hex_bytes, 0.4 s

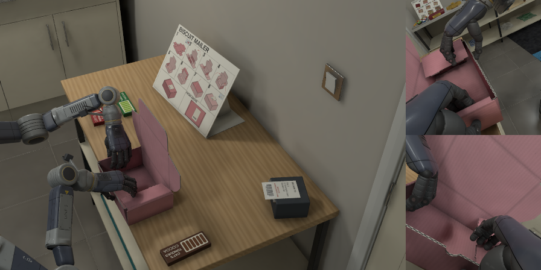R -272 1202 1110, 22 96 15, 88 -26 41, 51, tips 16 18 124, 21 84 125, 4 86 126, -12 82 121, -28 82 109. L -324 1218 1270, -21 97 -12, -50 0 87, 7, tips 16 -42 119, 20 -62 123, 4 -64 123, -12 -73 121, -27 -69 109. Base. Camera 2092, 0 65 76, 100 0 0

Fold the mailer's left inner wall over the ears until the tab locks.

8007DA85B80080080078F80080080080080080080080080080080080080080080080580A80A800800800B507FA8E183A80C7448308007A681F80080B80C7F37D68078027FE7FD
